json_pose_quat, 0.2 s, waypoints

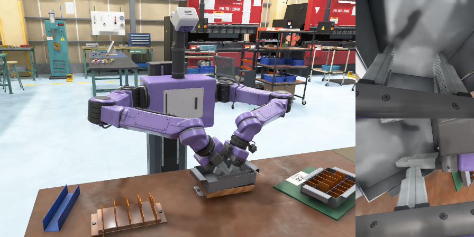R 547 -16 102, -5 64 -77, 3 77 64, 0. L 498 6 48, 1 -43 -90, 100 1 0, 62. Base. Camera 1256 -462 560, -88 34 -32, 35 94 2
{"right": {"position": [0.547, -0.016, 0.102], "rotation": [0.031, -0.007, -0.939, -0.341], "gripper": 0.000}, "left": {"position": [0.498, 0.006, 0.048], "rotation": [0.160, 0.685, 0.693, -0.155], "gripper": 0.062}, "base": [0.000, 0.000, 0.000]}

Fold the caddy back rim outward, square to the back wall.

{"right": {"position": [0.564, -0.017, 0.085], "rotation": [0.026, -0.011, -0.940, -0.340]}, "left": {"position": [0.498, 0.006, 0.032], "rotation": [0.156, 0.689, 0.691, -0.152], "gripper": 0.063}}
